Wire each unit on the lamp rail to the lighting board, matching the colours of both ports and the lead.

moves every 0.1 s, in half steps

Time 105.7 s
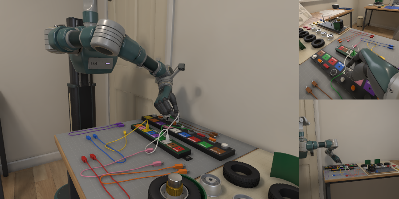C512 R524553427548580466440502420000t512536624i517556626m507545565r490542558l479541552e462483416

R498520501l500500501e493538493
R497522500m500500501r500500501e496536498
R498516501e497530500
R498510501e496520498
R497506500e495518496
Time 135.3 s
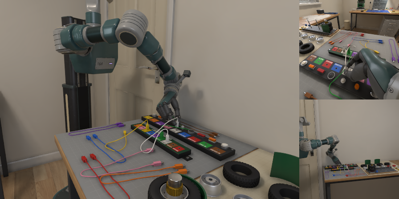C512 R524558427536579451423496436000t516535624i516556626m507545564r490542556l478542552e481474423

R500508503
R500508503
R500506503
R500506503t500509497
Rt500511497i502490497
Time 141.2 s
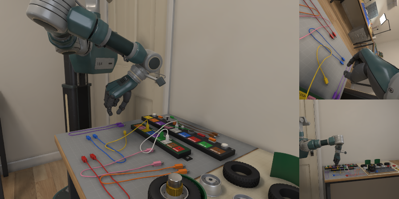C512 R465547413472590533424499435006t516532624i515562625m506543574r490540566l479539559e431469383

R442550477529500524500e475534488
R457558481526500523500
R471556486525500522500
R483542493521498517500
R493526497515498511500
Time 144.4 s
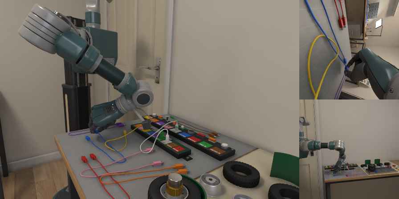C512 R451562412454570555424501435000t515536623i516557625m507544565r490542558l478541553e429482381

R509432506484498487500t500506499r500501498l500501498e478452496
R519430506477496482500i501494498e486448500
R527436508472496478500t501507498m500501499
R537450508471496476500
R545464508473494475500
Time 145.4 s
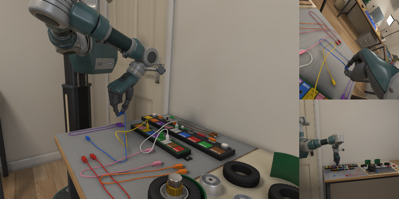C512 R473545412490599510430500429000t515537624i516557625m507545563r490543557l478542551e434465385

R547498508473494472500
R549498507473494472500e537486518
R549500507474496474500
R547500508474496474500
R547502508475494471500
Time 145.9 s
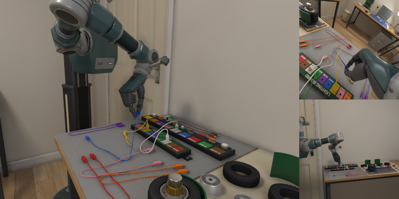C512 R487545413515598486433499426000t515537624i516557625m507545563r490543557l478542551e444462390

R546504507475494471500
R545508508475496471500
R541514506475496471500
R533520506475496471500
R523524506475496471500
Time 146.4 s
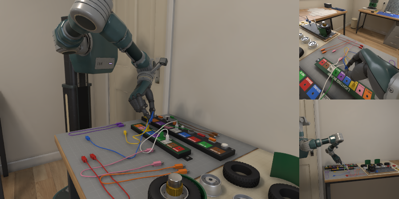C512 R499549413541585465436499423000t515537624i516557625m507545563r490543557l478542551e455465396

R515524507478494472500
R506518505481496477500
R501510504486498483500
R501504504491498491500
hold
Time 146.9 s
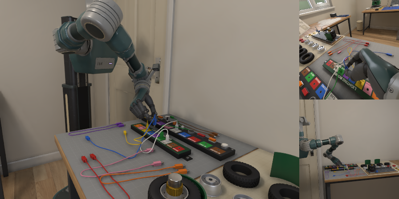C512 R501552413554572457439499421000t515537624i516557625m507545563r490543557l478542551e461471400

hold
hold
R493506515
R490516527501500502500
R490522531
R491524526500500503500
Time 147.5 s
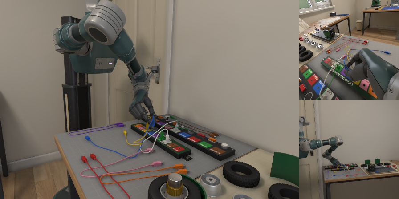C512 R500555417554573457439499421000t515537624i516557625m507545563r490543557l478542551e464474401

R494522516
R497518507
R500514503
R500510503
R500508503
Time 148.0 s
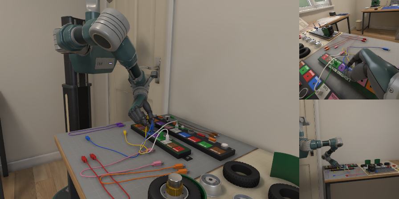C512 R499559419553573457439498421000t516537624i516557625m507545563r490543557l478542551e466478403

R500506503
R500506503
R501506502t500508497i501491497
R501506502t500510497i501489497
Rt500512496i501488495r500500499
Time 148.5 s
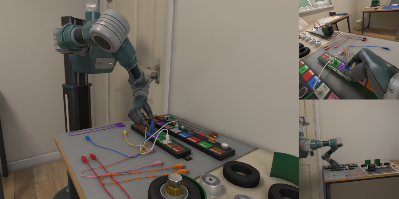C512 R499560419553573457439498421000t516537623i516557625m507545563r490543557l478542551e467479403

Rt500513496i502486495
Rt501516495i503484494
Rt501516494i503484494
Rt501517494i503483493
Rt501520492i503480491
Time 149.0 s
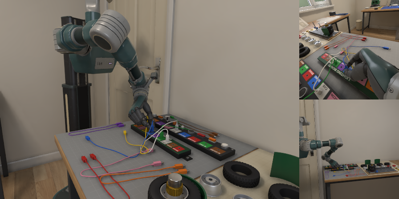C512 R499560419553573457439498421000t516538624i517557625m507545563r490543556l478542551e467479403

R498504501t502527488i504473487
R498508501t502528487i504472486
R498510501t503528487
R500514503
R501516502
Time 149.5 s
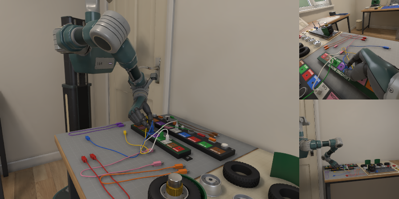C512 R499561419554572457439498421000t516538624i517556625m507545563r490543556l478542551e467480404

R501516502i505472485e508508504
R500512503e508504504
R499510506
R498504504
R500498503
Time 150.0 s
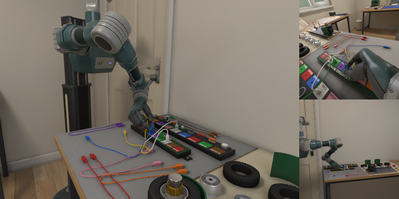C512 R499562419554572456439498421000t517538624i516556625m507545563r490543556l478542551e467479404

R500498503
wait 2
Rt502525489i505474488r500500501
Rt501513495i503486494m500500502r500500503l500500502
Rt500499500i500500499m500499506r500498508l501497505
Rt499493501i499505500m500499506r500499506l501497506
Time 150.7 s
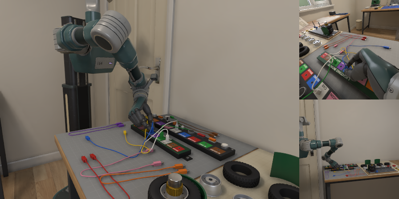C512 R499562419553573457439498421000t516537624i517558625m507545566r490542560l478541554e467479404

Rt499493501i498505500r500499503l501498505
Rt499494501i499504501m500500502r500500502l500500504
R498496501t500498500m500500502r500500502l500500502
Ri500501500m499500502r500500502
R495488503t500501500i500499500m499500502
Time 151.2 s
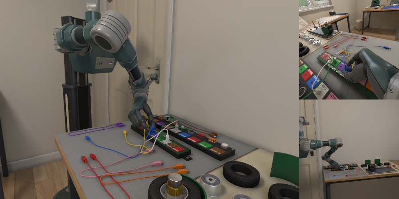C512 R499562419553573457439498421008t515531624i515563626m506544571r490541565l478539559e467479404

R486478512m500500502r500499501
R478468518501502502500i500499500m500500502
R474464523503504505500e497472500
R478460521510508510500m500499501e497454507
R484458516515512518500e488444496
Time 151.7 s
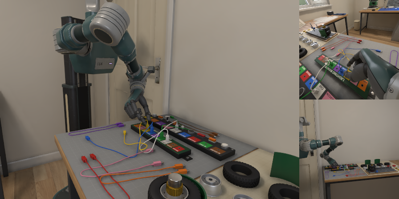C512 R494554423549576458436498423007t515531625i515562626m506544574r490540566l478539559e466472404

R490460510519514523500e477456484
R491464501522516524500e470470482
R493470497523516523500
R494476495523514523500
R491486494523514523500
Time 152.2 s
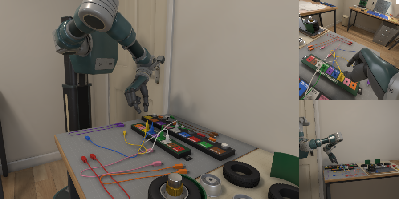C512 R491545424526592470427498432006t515531625i515562626m506543574r490540566l478539559e459464399

R488494494525516522500
R488498494525516519500
R487498492525514519500e475500481
R486498490525514519500e480490489
R487498492527516518500e476490487
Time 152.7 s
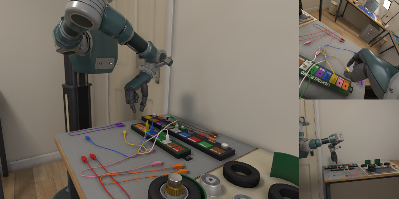C512 R487545422504600491418499443006t515531625i515562626m506543574r490540566l478539559e452463394

R487500492527516518500
R486500490527514518500
R483500490529514516500
R483500490529516514500
R484500492529516514500
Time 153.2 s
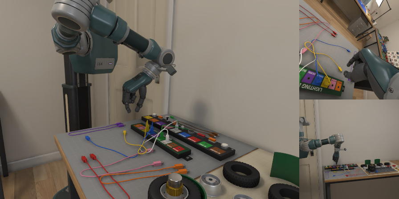C512 R482545420490598518411499455006t515531625i515562626m506543574r490540566l478539559e444466389

R484502492529514514500
R484506492528514512500
R484514492530516511500
R484528492530516511500
R484544492531514510500
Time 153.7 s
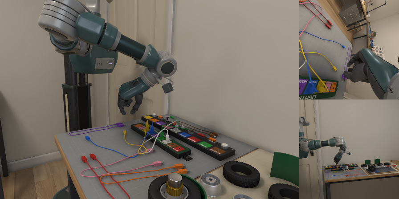C512 R478548418484587547405499468006t515531625i515562626m506543574r490540566l478539559e438474385

R487554492531514510500
R489558495530516508500e499546498
R493550497526514506500
R496534498522510504500
R497518500514506502500
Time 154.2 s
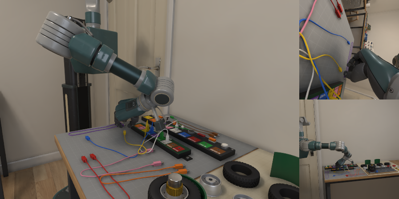C512 R476560417485570570402499480006t515531625i515562626m506543574r490540566l479539559e437485384

hold
hold
hold
hold
R498500504500502500500
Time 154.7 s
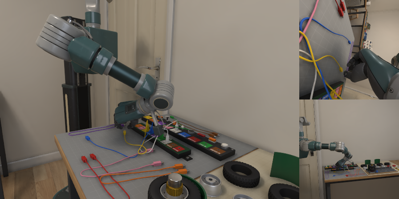C512 R476561417486568572402499481006t515531625i515562626m506543574r490540566l479539559e437486384

R496500508500506500500
R496506515499506498500
R497510520499506498500
R495516518
R498518514
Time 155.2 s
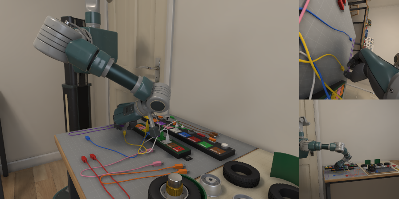C512 R475564421490569572401500486006t515531625i515562626m506543574r490540566l479539559e436488384

R498520511
R499518508
R498514504
R500508503
R501504502
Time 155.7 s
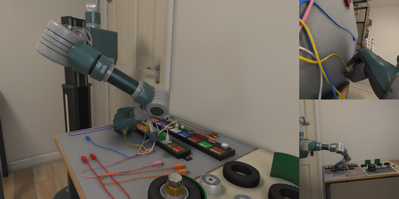C512 R475568422490569572401500486006t515531625i515562626m506543574r490540566l478539559e437490384

hold
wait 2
Rt500506500i501494500
hold
Rt500506500i501493500
Rt500505499i501492499
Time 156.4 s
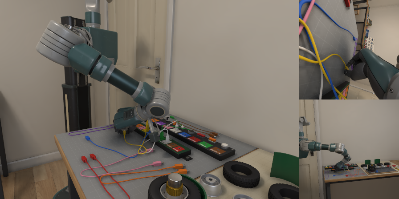C512 R475568421489569572401500486000t515536625i516559627m506543574r490540566l479539559e437490384

R500500503t500503499i501494498
Rt501507497i502490496m500500498r500500498l500501499
Rt501509497i502489496m500500497r500500497l501500497
Rt501508497i501492497m500500497r500500497l501501497
Rt501509497i501491497m500500497r500500497
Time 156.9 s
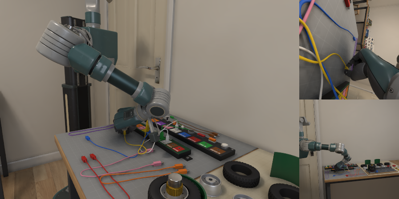C512 R475568421489569572401500486000t515537624i516557626m506543571r490540563l479539557e437490384

Rt501508498i501492498m500500497r500500497l501500498
Rt501505499i501494498m500500497r500500497l500500498
Rt501504499i501495498m500500497r500501498
Rl500501499
R500488503t501508497i501492497r500502499
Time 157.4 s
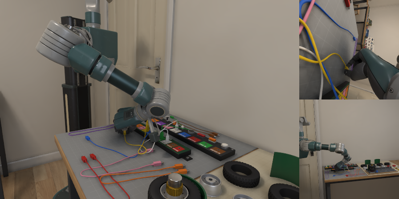C512 R475568421490569572401500486000t515536624i516558626m506544567r490541560l479540554e437490384

R500466503t501509497i501491497m500501498l500501498
R497444507494496499500r499501498
R495432513486490498500m500501498r499501498l500501498
R492430523480484497500m500500498r500501498
R487434534477478494500e501444502
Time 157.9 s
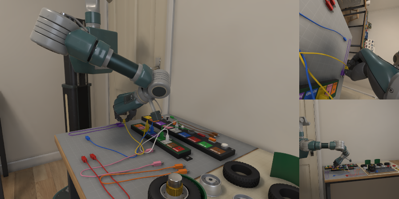C512 R474554423486575565402500479000t515537624i516557625m507545564r490543557l478542552e434482383

R484444543473476492500
R482456551471476491500
R482472554471476491500
R483486556473476490500
R489494557475478488500
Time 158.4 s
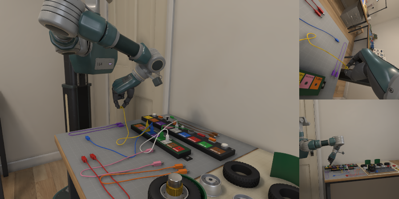C512 R469545435482590539409500458000t515537624i516557625m507545564r490543557l478542552e440470386

R492496555475478488500
R495498552475476486500
R501498550475476486500
R505498548477478484500
R509498547477478482500
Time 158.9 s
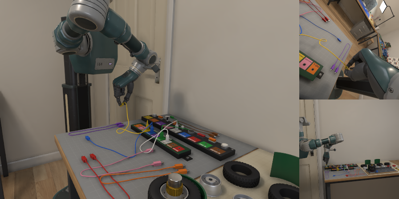C512 R469545447489598514421500439000t515537624i516557625m507545564r490543557l478542552e456464396

R513498542479476481500
R519498541479476481500e559474563
R522500538478478479500e558478569
R526500538479478478500
R530500535481476477500
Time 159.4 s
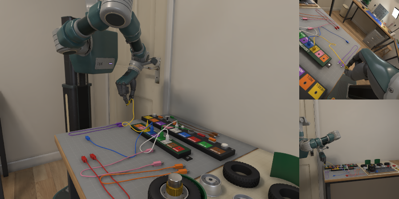C512 R475545457508599493436500423000t515537624i516557625m507545564r490543557l478542552e471459414

R535500532483476475500
R540500528483476475500
R544502525483478475500
R549504524486478476500e528524539
R553506524487476475500e524550520
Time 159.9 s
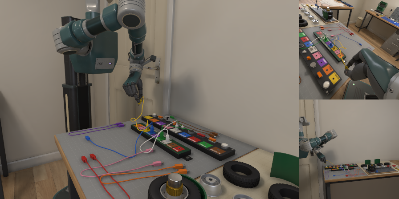C512 R488545463532593482454499411000t515537624i516557625m507545564r490543557l478542552e481459429

R551512518488476472500t501510497i501490497e520562508
R548518513489476471500t501512496i502488496l500500499e515566507
R539522510489476471500t501514495i502486495r499500499e511564502
R529524506491476470500t502515495i503485495e506566498
R518520505493480473500t502517494i503483494m500501499e502556496
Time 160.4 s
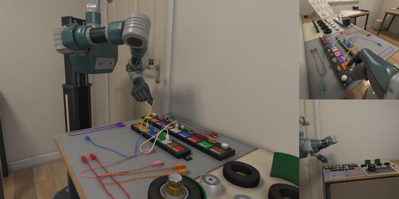C512 R501549467559579484475499403000t515538624i516557626m507545563r490543556l478542551e485476430

R506514501495484479500t502519493i503481492e501532502
R500508500498490487500t502515494i502483493e501508502
Rt502510497i502489496e500500500
Rt502508497i502491497
hold
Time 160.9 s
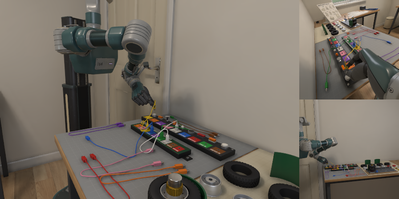C512 R502551467568572488483500402000t515537624i516557626m507546563r489543556l478542551e485480431

Ri501491497
hold
hold
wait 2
R498500501
R498500501497500500500
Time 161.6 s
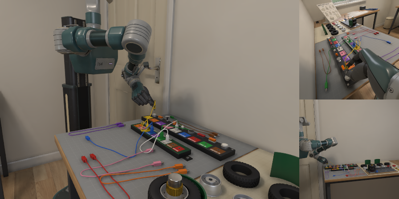C512 R502551467568572488482500402000t515537624i516557626m507546563r489543556l478542551e485480431

hold
hold
R484508499496500501500e505496511
R473518497493498500500e510496525
R472524498490498500500e513504535
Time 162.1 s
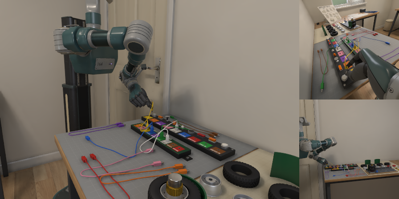C512 R499553466568572486483496402000t515537624i516557626m507546563r489543556l478542551e486480434

R474526498488500501500e514508537
R484524499e507516524
R494518502e503514508
R498514501e499514498
R498510501
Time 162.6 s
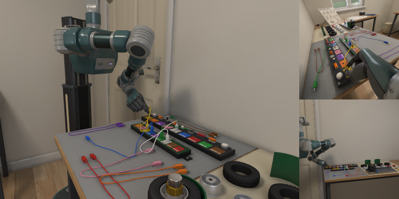C512 R496559465568571482483491402000t515537624i516557626m507546563r489543556l478542551e488483439

R498508501
R500506503
R500506503
R500506503t500509498i502490497
R500506503t500511497i502488496
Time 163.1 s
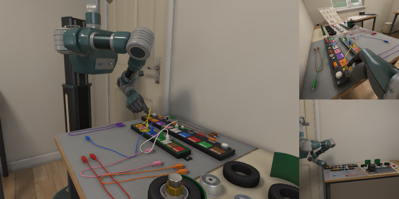C512 R496560466568571482483491402000t516537624i516557626m507546563r489543556l478542551e488484439

Rt500513496i502486495
Rt500515495i502484494
Rt501516494i503482493
Rt501518493i503481492
hold
Rt501521491i504477490
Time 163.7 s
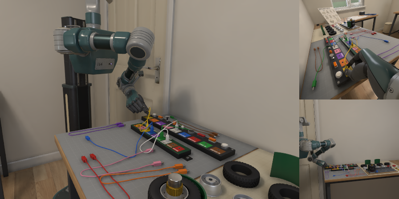C512 R496561466568571482483491402000t516538624i516557626m507546563r489543556l478542551e488485439

R501506502t502528487i506471485
R501510502t502529486i506470484
R500512500i505469484e498512494
R500514503e498516494
R500516503
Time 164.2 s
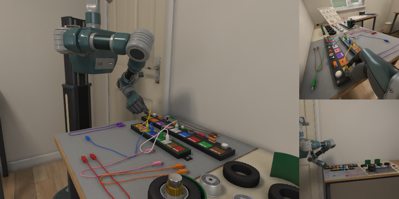C512 R496562466568571482483491402000t516539624i516557626m507546563r489543556l478542551e488487439

R500514503
R498514504
R498512504
R500504503502500503500
R501498502
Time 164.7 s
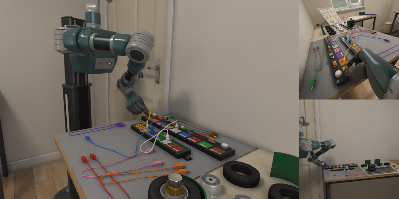C512 R496562466568571482483491402000t517539623i516557626m507546563r489543556l478542551e488487439

hold
R500500503t503528487
hold
hold
Rt502515495i503483494
Rt500501500i500500501
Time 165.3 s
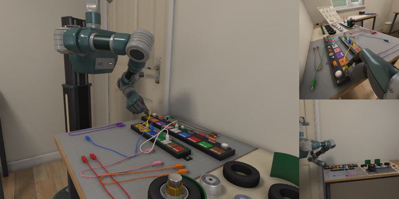C512 R496562466568572482483492402000t516539624i517558626m507546563r489543556l478542551e488486439

Rt500499500i500501500
Rt500499499i499501499
Rt500498500i500501499
Rt500497500i500502499
R498500501t499495500i499503499m500498503r500500503l500499503
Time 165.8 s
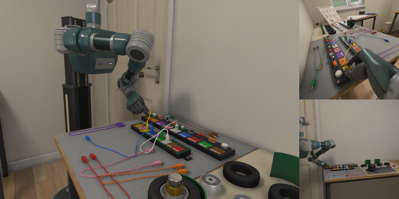C512 R496562466567572482483492402003t516535624i516561626m507545563r489543556l478542551e488486439

Rt499496500m500499503r500499504
Ri499501500m500500505r500498507l501498506
Rm500500504
Ri500499500m500498505r500501503l500500503
R500496503t500499501m500498504r500500502l500500502
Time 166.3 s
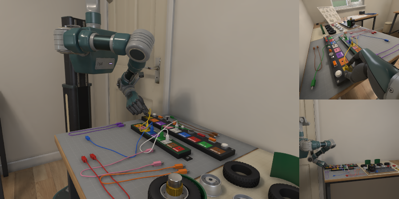C512 R496562466567572482483492402006t515532624i515563625m507543570r490541564l478540557e488486439

R492488503m500499504e502486503
R481478504e505474514
R473470507500502500500r500499501l501500501e507470517
R470464509502506503500m499501501
R471462508503514508500r500500501e500464507
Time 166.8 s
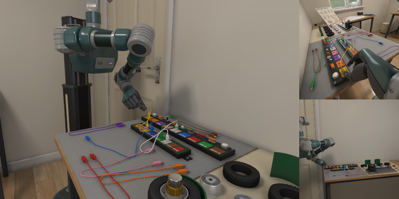C512 R490555467566573481480492402006t515531625i515563625m506543573r490540565l479539559e488481441

R477460506505524514500m500501501e497460500
R485460506505530518500e493468483
R491464501508532519500
R493472497508532519500
R494480495510532518500
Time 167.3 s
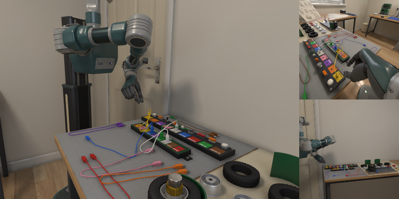C512 R486546466546584470455493411007t515531625i515563625m507543574r490540566l479539559e487474436

R493486493512532516500
R489494491512532516500
R488498489513532515500
R489498488512530514500e483490465
R490498490515530514500e483466475
